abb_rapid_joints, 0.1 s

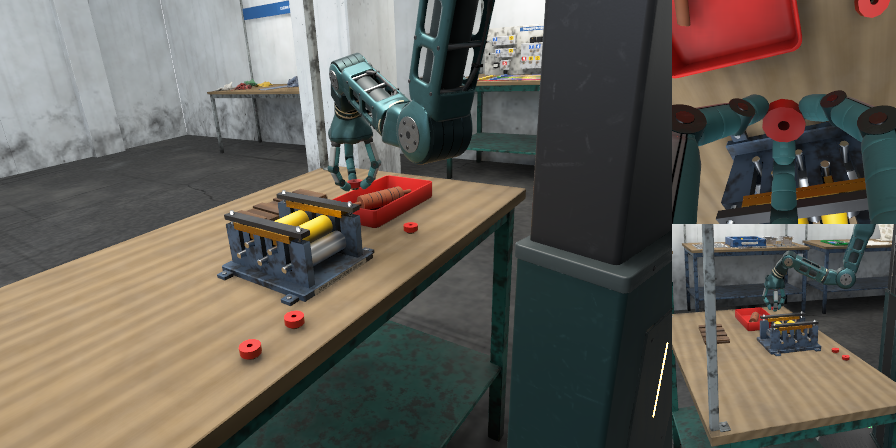R joints 10 9 106 -13 -76 -162, 474 -98 119, 0 -1 -100, -87 50 0, 26, tips 0 -22 152, 19 11 151, -18 10 152. Torso joints 823. Base. Camera -323 510 411, 77 -53 -36, -59 -80 -9
MoveAbsJ [10.3,8.5,105.5,-13.2,-76.1,-161.7], vmax, fine, tool0;
g_MoveTo 26.3;
Set_thumb [0.0,-21.9,151.6];
Set_index [18.8,10.9,151.5];
Set_middle [-17.9,10.4,151.8];
Set_torso [822.9];
Set_base [0.0,0.0,0.0];

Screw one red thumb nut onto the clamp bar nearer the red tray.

MoveAbsJ [3.7,11.5,106.2,-12.1,-79.4,-163.8], vmax, fine, tool0;
g_MoveTo 11.7;
Set_thumb [0.0,-13.6,148.2];
Set_index [6.8,4.0,146.0];
Set_middle [-5.8,3.5,146.2];
